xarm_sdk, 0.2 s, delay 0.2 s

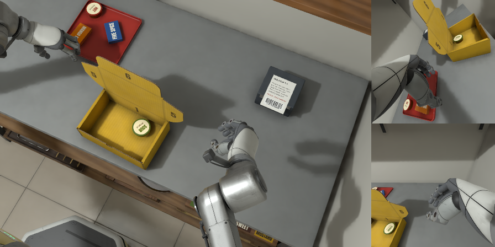R 552 -394 276, 14 56 -82, 97 -25 -1, 22, tips 15 32 134, 25 70 136, 6 70 135, -11 70 131. L 645 170 128, 8 -1 -100, -43 90 -4, 70, tips 12 -8 134, 25 -94 136, 6 -94 135, -11 -95 132. Base. Camera 202 -469 1253, 33 16 -93, 42 -91 -1
right.set_servo_cartesian([551.9, -393.7, 276.3, -179.6, -35.0, 75.2])
right.set_gripper_position(180)
right.move_thumb(15.4, 31.5, 133.9)
right.move_index(25.2, 69.5, 135.5)
right.move_middle(6.2, 69.9, 135.3)
right.move_ring(-11.0, 70.1, 131.3)
left.set_servo_cartesian([644.7, 169.6, 127.7, -177.4, 4.2, -154.4])
left.set_gripper_position(575)
left.move_thumb(11.5, -7.7, 134.1)
left.move_index(25.1, -93.8, 135.6)
left.move_middle(6.1, -94.4, 135.5)
left.move_ring(-11.2, -94.7, 131.6)
base.move(0.0, 0.0, 0.0)

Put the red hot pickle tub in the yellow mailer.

right.set_servo_cartesian([552.4, -394.0, 275.9, -179.6, -35.0, 75.2])
right.set_gripper_position(179)
right.move_thumb(15.9, 32.0, 133.2)
right.move_index(25.2, 70.3, 135.2)
right.move_middle(6.5, 70.1, 135.3)
right.move_ring(-11.0, 70.3, 131.3)
left.set_servo_cartesian([717.0, 181.0, 117.8, -175.8, 4.6, -137.1])
left.set_gripper_position(574)
left.move_thumb(11.3, -8.0, 134.1)
left.move_index(24.3, -94.4, 135.6)
left.move_middle(6.1, -94.5, 135.5)
left.move_ring(-11.1, -94.8, 131.6)
base.move(-0.2, -0.1, 0.0)
